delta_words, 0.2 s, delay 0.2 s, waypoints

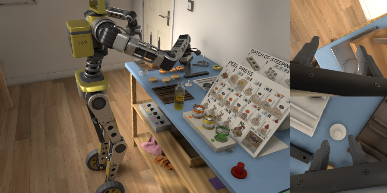R 270 629 1407, 18 98 -10, -45 -1 -89, 36. L -70 546 1829, 12 91 39, 96 0 -28, 72. Base. Camera 716, 0 49 87, 100 0 0

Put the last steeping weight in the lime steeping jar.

R down 1 away 3 tipaway 0 L right 0 tipaway 0 B500500500
